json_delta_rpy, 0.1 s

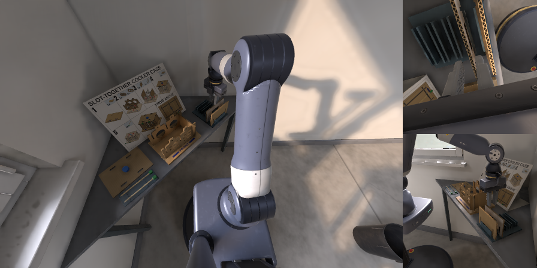R 563 55 949, -1 0 -100, -73 -69 0, 20. Base. Camera 11 150 1486, 54 -3 -84, -5 -100 0

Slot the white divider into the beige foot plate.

{"arm": {"position": {"x": -1.4, "y": -0.4, "z": -11.8}}}
